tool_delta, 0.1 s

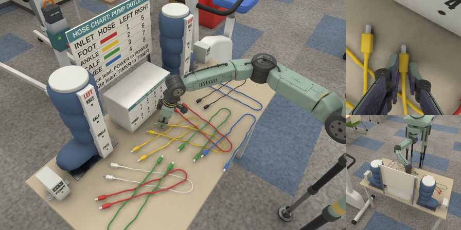R -35 889 721, -23 97 3, 16 0 99, 13. Base. Camera 913, 1 76 65, 100 -2 0

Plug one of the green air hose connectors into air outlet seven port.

R500500500500500500514 B500500500
